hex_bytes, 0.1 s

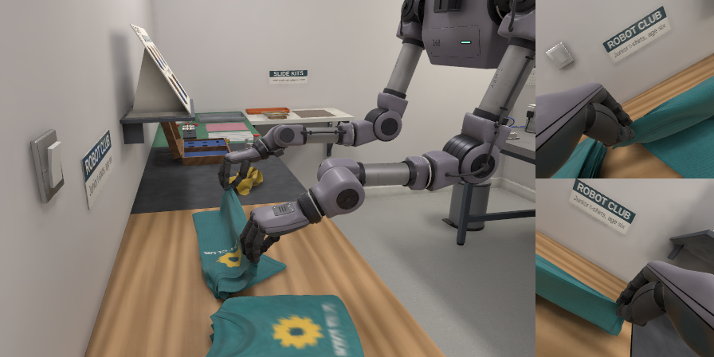R -123 410 1203, -35 90 -24, -90 -40 -19, 0, tips 14 37 124, 21 52 126, 5 52 126, -11 47 122, -28 49 109. L -35 408 784, -42 91 7, 90 40 20, 1, tips 15 -36 125, 21 -52 126, 5 -52 126, -11 -48 122, -28 -49 109. Base. Camera 501, 0 31 95, 100 1 0

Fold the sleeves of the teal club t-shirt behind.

7FC7B8821800800800FFF80080080080080080080080080080080080080080080080084A8248258047F7FFF800800800800800800800800800800800800800800800800800800
